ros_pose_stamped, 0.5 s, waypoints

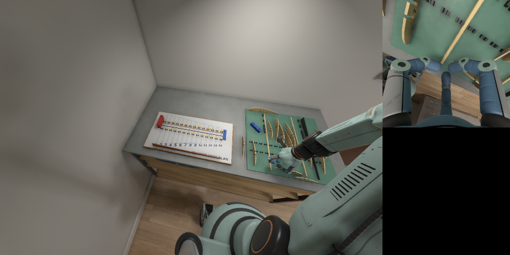R 334 -177 59, 0 7 -100, -1 -100 -7, 13, tips 0 -18 131, 11 6 130, -11 6 130. Base. Camera 37 224 737, 53 11 -84, 20 -98 0
pose: {position: {x: 0.3342, y: -0.1774, z: 0.0586}, orientation: {x: -0.999, y: 0.006, z: -0.001, w: 0.035}}
gripper: {position: 0.0128}
thumb: {thumb_x: 0.0000, thumb_y: -0.0183, thumb_z: 0.1306}
index: {index_x: 0.0108, index_y: 0.0061, index_z: 0.1301}
middle: {middle_x: -0.0109, middle_y: 0.0061, middle_z: 0.1300}
base: {forward: 0.0000, left: 0.0000, turn_left: 0.000}

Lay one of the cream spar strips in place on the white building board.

pose: {position: {x: 0.3346, y: -0.1772, z: 0.0270}, orientation: {x: -0.999, y: 0.001, z: -0.002, w: 0.035}}
gripper: {position: 0.0187}
thumb: {thumb_x: 0.0000, thumb_y: -0.0172, thumb_z: 0.1322}
index: {index_x: 0.0155, index_y: 0.0086, index_z: 0.1325}
middle: {middle_x: -0.0147, middle_y: 0.0087, middle_z: 0.1324}
base: {forward: -0.0001, left: 0.0000, turn_left: 0.000}
